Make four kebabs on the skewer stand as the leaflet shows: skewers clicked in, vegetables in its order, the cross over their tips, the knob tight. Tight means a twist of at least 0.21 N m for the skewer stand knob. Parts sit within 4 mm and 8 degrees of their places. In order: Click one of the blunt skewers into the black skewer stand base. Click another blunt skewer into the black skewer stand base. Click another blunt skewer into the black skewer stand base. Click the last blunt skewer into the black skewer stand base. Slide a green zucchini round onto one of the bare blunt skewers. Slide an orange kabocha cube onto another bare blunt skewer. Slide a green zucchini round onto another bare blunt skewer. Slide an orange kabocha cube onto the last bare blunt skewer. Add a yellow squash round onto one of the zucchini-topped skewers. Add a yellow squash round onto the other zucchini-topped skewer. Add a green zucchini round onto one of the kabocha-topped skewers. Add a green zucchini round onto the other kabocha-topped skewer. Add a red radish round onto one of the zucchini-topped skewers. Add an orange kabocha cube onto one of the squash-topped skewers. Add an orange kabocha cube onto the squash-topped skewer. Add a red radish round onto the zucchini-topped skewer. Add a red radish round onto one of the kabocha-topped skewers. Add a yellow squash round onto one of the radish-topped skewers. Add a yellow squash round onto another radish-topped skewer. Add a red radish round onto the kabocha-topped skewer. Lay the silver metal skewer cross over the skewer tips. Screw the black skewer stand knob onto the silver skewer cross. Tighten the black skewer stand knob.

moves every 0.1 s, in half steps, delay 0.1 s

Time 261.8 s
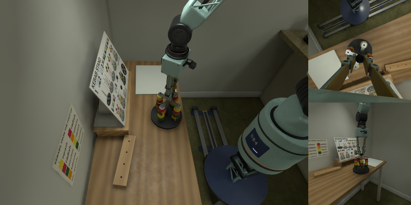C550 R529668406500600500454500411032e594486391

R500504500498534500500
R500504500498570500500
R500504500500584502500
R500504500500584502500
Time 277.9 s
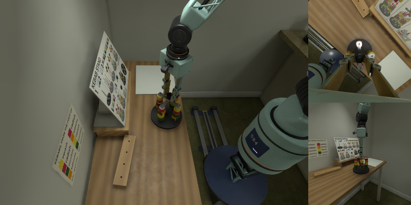C550 R529669406500600500430500572043e593487391

R500500500500420500500
R500500500500420500500
R500500500500420500500
R500500500500418500500
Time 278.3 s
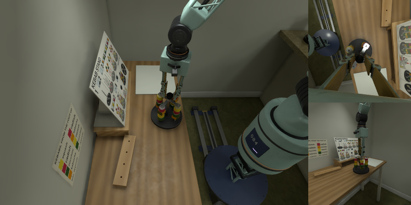C550 R529669406500600500402500520043e593487391

R500500500500418500500
R500500500500428500500
R500500500500458500500
R500500500500486500500
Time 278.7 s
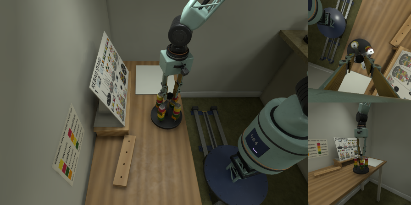C550 R529669406500600500406500465043e593486391

hold
R500500500500500500460
R500500500500500500460
R500500500500500500460
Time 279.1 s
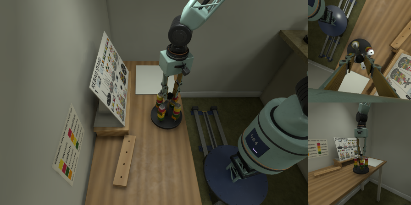C550 R529669406500600500407500463043e593486391

R500500500500502500466
hold
hold
R500500500500506500500
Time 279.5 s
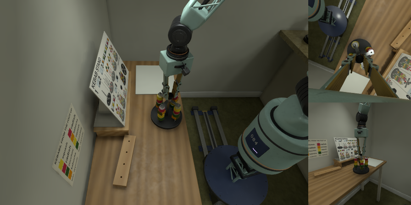C550 R529669406500600500407500463031e593486391

R500500500500536500500
R500500500500566500500
R500500500500580500500
R500500500500580500500
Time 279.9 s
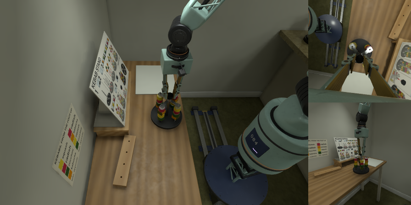C550 R529669406500600500400500495031e593486391

R500500500500580500500
R500500500500580500500
R500500500500582500500
R500500500500582500500
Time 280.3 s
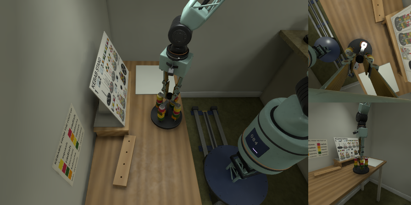C550 R529669406500600500411500546031e593487391

R500500500500580500500
R500500500500580500500
R500500500500580500500
R500500500500580500500
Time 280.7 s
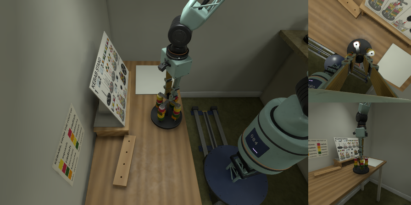C550 R529669406500600500453500588031e593487391

R500500500500582500500
R500500500500582500500
R500500500500580500500
R500500500500580500500
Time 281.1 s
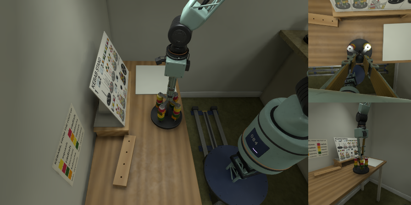C550 R529669406500600500512500599031e593487391

R500500500500582500500
R500500500500580500500
R500500500500580500500
R500500498500580500500
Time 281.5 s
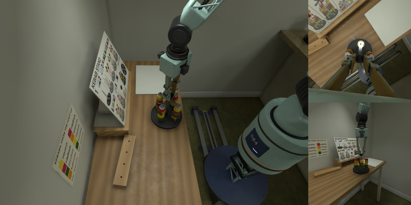C550 R529669406500600500566500575031e593487391

R500500498500582500500
R500500498500582500500
R500500500500584500500
R500500500500584500500
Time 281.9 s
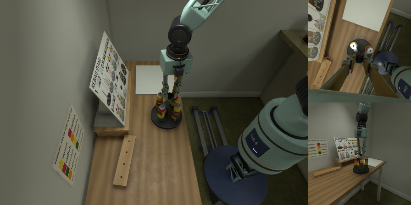C550 R529669406500600500599500516031e593487391

R500500498500584500500
R500500498500584500500
R500500498500584500500
R500500498500584500500
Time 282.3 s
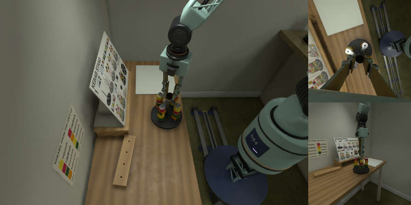C550 R529669406500600500589500455031e593487391

R500500498500584500500
R498500498500584500500
R498502500500584500500
R498502500500584500500
